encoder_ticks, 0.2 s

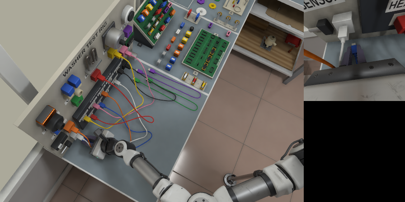R joints -73 78 115 73 -19 -24 101, 860 408 16, 76 32 -57, 39 -92 -1, 16. Torso joints 683. Camera 544 465 1095, 21 -34 -92, -72 -69 9
1216,2934,3361,2882,1829,1772,3193,16,683

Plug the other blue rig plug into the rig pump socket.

1184,2940,3359,2937,1844,1748,3188,0,683
